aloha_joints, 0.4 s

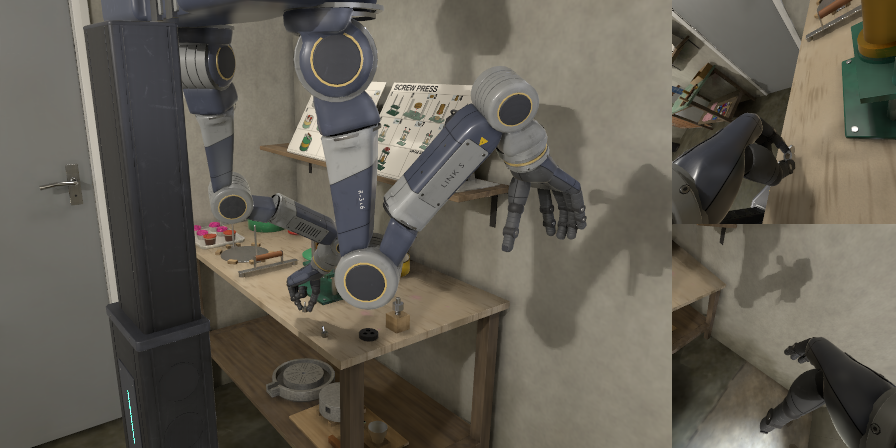R joints 33 13 16 129 26 -114 -33, 342 -355 404, 0 0 -100, 100 0 0, 96, tips 15 -12 123, 21 106 124, 4 106 125, -13 107 122, -28 104 102. L joints 32 20 -55 47 -7 -88 140, 370 321 36, 0 0 -100, 52 -85 0, 3, tips 15 -34 124, 16 -60 125, 7 -44 64, -10 -41 57, -21 -40 52. Torso joints 801. Base. Camera -364 -814 656, 57 77 -28, 80 -60 -1
[0.566, 0.358, -0.959, 0.817, -0.122, -1.528, 2.446, 0.03, 0.015, -0.034, 0.124, 0.016, -0.060, 0.125, 0.007, -0.044, 0.064, -0.010, -0.041, 0.057, -0.021, -0.040, 0.052, 0.575, 0.231, 0.279, 2.251, 0.452, -1.984, -0.573, 1.00, 0.015, -0.012, 0.123, 0.021, 0.106, 0.124, 0.004, 0.106, 0.125, -0.013, 0.107, 0.122, -0.028, 0.104, 0.102, 0.801, 0.000, 0.000, 0.000]

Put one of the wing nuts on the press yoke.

[0.744, 0.402, -0.983, 1.063, -0.163, -1.710, 2.243, 0.00, 0.016, -0.045, 0.121, 0.018, -0.050, 0.121, 0.007, -0.045, 0.063, -0.011, -0.042, 0.056, -0.021, -0.041, 0.051, 0.575, 0.231, 0.279, 2.250, 0.451, -1.983, -0.573, 1.00, 0.015, -0.012, 0.123, 0.021, 0.106, 0.124, 0.004, 0.106, 0.125, -0.013, 0.107, 0.122, -0.028, 0.104, 0.102, 0.801, 0.000, 0.000, 0.000]
